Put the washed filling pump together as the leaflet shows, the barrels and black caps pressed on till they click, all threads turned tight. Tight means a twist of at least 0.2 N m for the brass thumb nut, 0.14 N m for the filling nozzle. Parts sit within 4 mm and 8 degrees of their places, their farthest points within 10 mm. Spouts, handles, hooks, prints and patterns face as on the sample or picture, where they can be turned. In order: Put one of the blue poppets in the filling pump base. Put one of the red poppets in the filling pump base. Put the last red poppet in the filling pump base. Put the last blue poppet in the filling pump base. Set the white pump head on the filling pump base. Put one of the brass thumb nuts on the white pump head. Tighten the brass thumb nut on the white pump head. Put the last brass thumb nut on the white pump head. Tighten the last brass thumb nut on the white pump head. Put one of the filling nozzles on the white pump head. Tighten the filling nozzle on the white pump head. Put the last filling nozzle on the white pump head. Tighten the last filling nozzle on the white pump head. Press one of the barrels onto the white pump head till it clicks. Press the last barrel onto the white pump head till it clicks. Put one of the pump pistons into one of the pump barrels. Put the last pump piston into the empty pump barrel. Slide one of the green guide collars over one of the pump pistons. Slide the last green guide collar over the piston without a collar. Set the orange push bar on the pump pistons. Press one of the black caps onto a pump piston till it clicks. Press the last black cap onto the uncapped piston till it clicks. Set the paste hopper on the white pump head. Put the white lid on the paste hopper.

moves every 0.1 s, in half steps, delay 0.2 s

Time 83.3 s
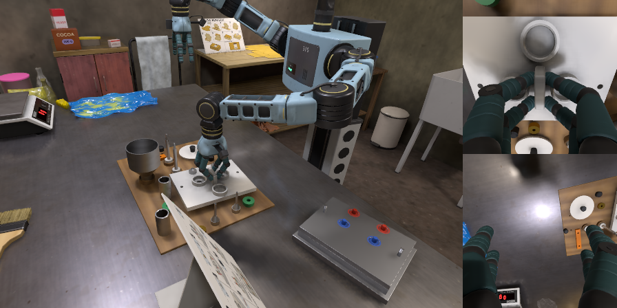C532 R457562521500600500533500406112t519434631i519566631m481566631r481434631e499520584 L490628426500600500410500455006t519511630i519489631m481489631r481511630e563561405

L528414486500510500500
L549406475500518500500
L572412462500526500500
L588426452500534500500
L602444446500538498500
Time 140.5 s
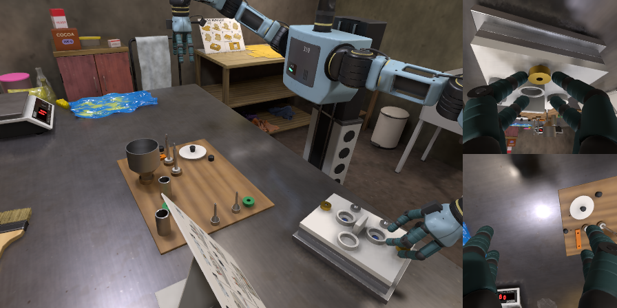C532 R457562521500600500533500406112t519434631i519566631m481566631r481434631e499521584 L599622358458587526448500414029t519522631i519477631m481478631r481522631e646555414

L504498516
L498498533498500498500
L485498538
L469498506
L463498467t500495499
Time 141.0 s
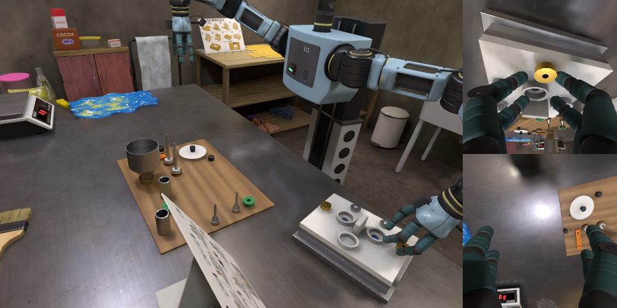C532 R457562521500600500533500406112t519434631i519566631m481566631r481434631e499521584 L597622362464591521448499414032t519526632i519477631m481478631r481522631e649553418

L488500457
L522502471t500499500
L541500474t500501500e495510493
L546498469t500501500i500505499
L544500500i500509499
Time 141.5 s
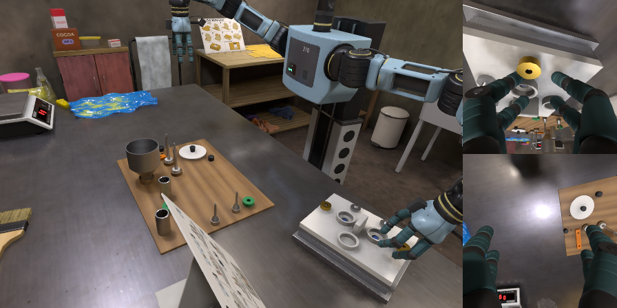C532 R457562521500600500533500406112t519434631i519566631m481566631r481434631e499521584 L597622356464591522449500414035t519522631i519470632m481478631r481522631e644553413

L542500539i500510498
L513500549
L479496535i500501500
L460496532
L457498538t499495499
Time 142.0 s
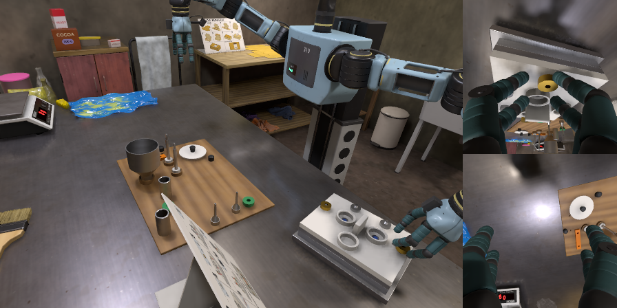C532 R457561521500600500534500406112t519434631i519566631m481566631r481434631e499522584 L602622359464591521449499414033t519528632i519479631m481478631r481522631e649553417

L459498508t499493499i500499500e488506485
L463498467t500492499e462514461
L490498455t500497499
L524502470t500501500
L539500475
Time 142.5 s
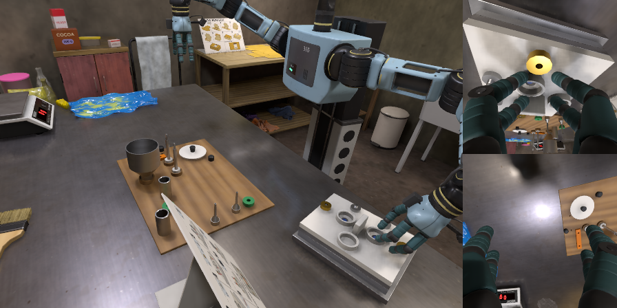C532 R457562521500600500533500406112t519434631i519566631m481566631r481434631e499521584 L594622357464591522448500414029t518521631i519476631m481478631r481522631e645554413

L544498470
L544498500i500508499
L542500539i500510498
L513500549
L478496533i500501500
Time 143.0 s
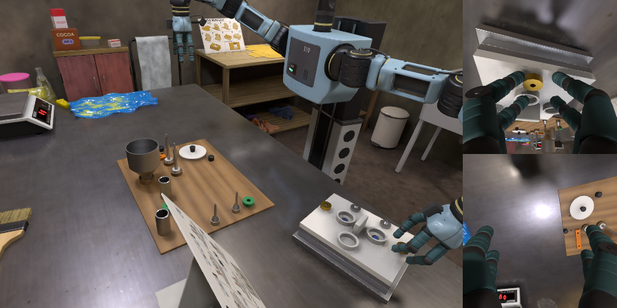C532 R457562521500600500534500406112t519434631i519566631m481566631r481434631e499521584 L604622357464591522449500414028t518523631i519478631m481478631r481522631e646553415

L460496532e505504503
L457498538t499495499
L459498508t499493499i500499500
L463498467t500492499
L490498455t500496499
